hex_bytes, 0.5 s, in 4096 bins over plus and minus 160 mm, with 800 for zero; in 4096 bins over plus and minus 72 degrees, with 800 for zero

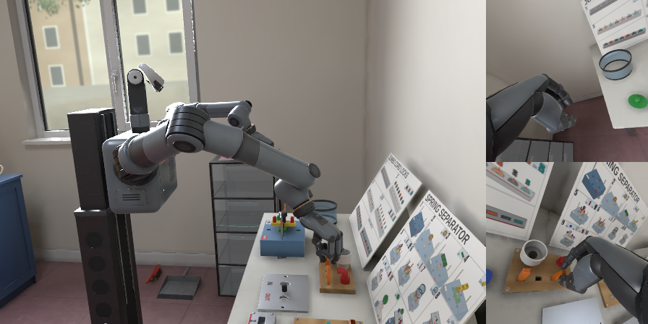R 208 502 992, 0 100 0, 77 0 -63, 3, tips 17 33 123, 25 60 125, 6 44 75, -13 41 67. L 76 360 1622, 0 100 1, -98 0 -22, 21, tips 17 -28 123, 25 -66 125, 6 -66 125, -13 -40 67. Base. Camera 573, -1 22 98, 100 5 0

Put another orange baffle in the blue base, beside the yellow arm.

8017FF826800800800FFF7FF8297FF8027C8800800800800800800800800800800800800800C6C800800800800800800800800800800800800800800800
